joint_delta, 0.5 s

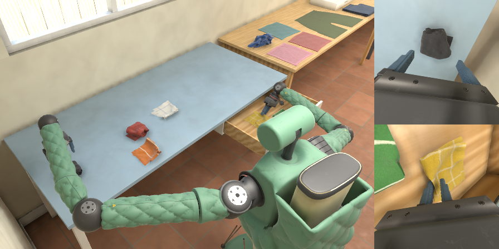R joints 22 62 -15 92 -80 95 -171, 693 -551 682, -3 57 -82, -8 82 57, 18. L joints 113 73 -106 76 95 -98 14, 755 761 941, 0 0 -100, -20 98 -1, 105. Torso joints 462. Base. Camera -439 757 2031, 64 -39 -66, -52 -85 -1

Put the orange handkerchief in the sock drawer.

R561516454521447553574499 L501501500501500500500500 B500500500
